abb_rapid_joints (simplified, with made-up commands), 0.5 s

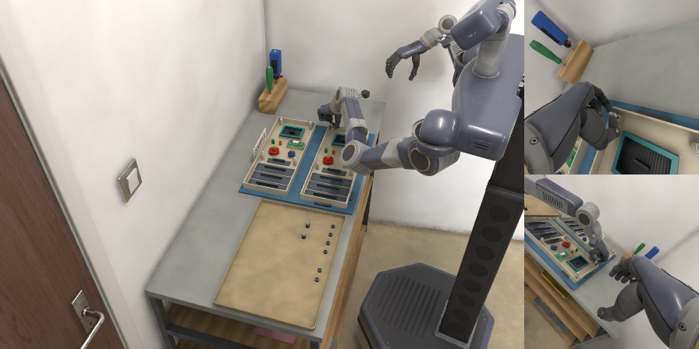R joints 89 47 -36 105 89 -108 -31, 353 -387 231, 11 22 -97, 84 50 21, 66, tips 14 6 125, 21 87 126, 4 87 125, -12 88 122, -28 89 109. L joints -25 57 -46 47 22 -59 27, 550 -215 45, 0 -1 -100, -83 56 0, 1, tips 18 -34 106, 19 -56 108, 7 -45 63, -10 -42 56, -22 -42 51. Torso joints 590. Base. Camera -84 1281 1228, 41 -63 -66, -86 -51 -5
T_ROB_R: MoveAbsJ [89.0,46.9,-36.2,105.2,88.8,-107.6,-30.5], v10, fine, tool0;
T_ROB_R: g_MoveTo 65.8;
T_ROB_R: Set_thumb [14.4,6.4,124.7];
T_ROB_R: Set_index [21.0,87.3,125.6];
T_ROB_R: Set_middle [4.0,87.3,125.1];
T_ROB_R: Set_ring [-12.4,87.9,121.7];
T_ROB_R: Set_little [-27.9,89.4,109.2];
T_ROB_L: MoveAbsJ [-24.7,57.4,-45.8,47.4,22.1,-59.3,26.7], v10, fine, tool0;
T_ROB_L: g_MoveTo 1.5;
T_ROB_L: Set_thumb [17.9,-34.1,106.2];
T_ROB_L: Set_index [18.6,-56.1,108.2];
T_ROB_L: Set_middle [6.6,-45.1,62.8];
T_ROB_L: Set_ring [-10.1,-42.3,55.9];
T_ROB_L: Set_little [-22.0,-41.6,50.7];
Set_torso [589.7];
Set_base [0.0,0.0,0.0];

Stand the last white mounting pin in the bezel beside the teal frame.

T_ROB_R: g_MoveTo 66.2;
T_ROB_R: Set_thumb [14.5,6.1,124.7];
T_ROB_R: Set_index [21.0,87.2,125.7];
T_ROB_R: Set_middle [4.1,87.1,125.3];
T_ROB_R: Set_ring [-12.5,88.6,121.7];
T_ROB_R: Set_little [-27.2,90.3,108.7];
T_ROB_L: MoveAbsJ [-24.0,55.7,-45.6,47.6,21.8,-56.6,26.8], v20, fine, tool0;
T_ROB_L: g_MoveTo 0.0;
T_ROB_L: Set_thumb [17.9,-40.0,103.6];
T_ROB_L: Set_index [19.6,-48.1,103.2];
T_ROB_L: Set_middle [6.6,-44.3,63.3];
T_ROB_L: Set_ring [-10.2,-42.5,55.8];
T_ROB_L: Set_little [-21.6,-41.6,51.0];
Set_base [0.0,0.1,0.0];
